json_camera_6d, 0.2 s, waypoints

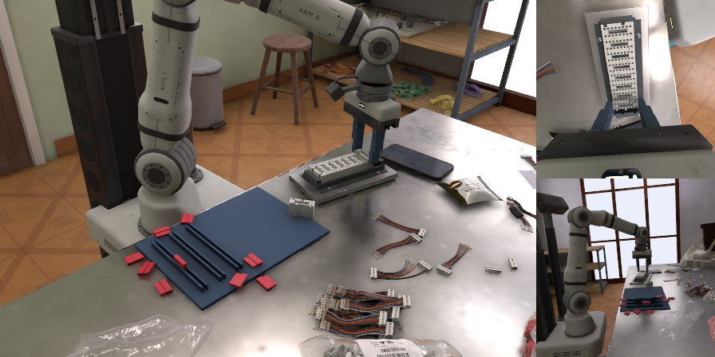R 197 -54 986, -1 84 54, -49 -47 73, 43. Camera 1271, 1 -85 -52
{"arm": {"position": [0.197, -0.054, 0.986], "rotation": [-0.870, 0.261, -0.419, -0.493, -0.472, 0.731], "gripper": 0.043}}

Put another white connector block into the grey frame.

{"arm": {"position": [0.197, -0.050, 0.989], "rotation": [-0.870, 0.261, -0.419, -0.493, -0.471, 0.731], "gripper": 0.033}}
